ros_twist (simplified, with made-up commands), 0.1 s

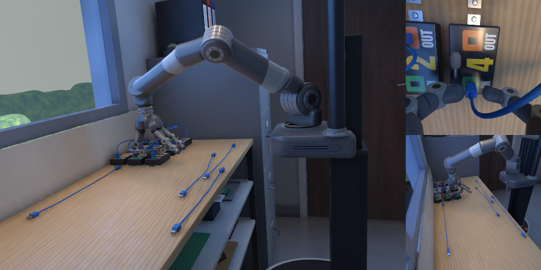R 655 101 44, -8 0 -100, -100 -3 8, 24, tips 0 -24 158, 30 125 157, 0 23 160, -30 123 159. Base. Camera -11 1330 378, 33 -92 -19, -94 -32 -9

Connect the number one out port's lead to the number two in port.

twist: {linear: {x: 0.000, y: 0.000, z: 0.000}, angular: {x: 0.00, y: 0.00, z: 0.00}}
gripper: {position: 0.017}
thumb: {thumb_x: 0.000, thumb_y: 0.042, thumb_z: 0.001}
index: {index_x: 0.000, index_y: 0.000, index_z: 0.000}
middle: {middle_x: 0.000, middle_y: -0.049, middle_z: 0.007}
ring: {ring_x: 0.000, ring_y: 0.000, ring_z: 0.000}
cmd_vel: {linear: {x: 0.000, y: 0.000}, angular: {z: 0.00}}
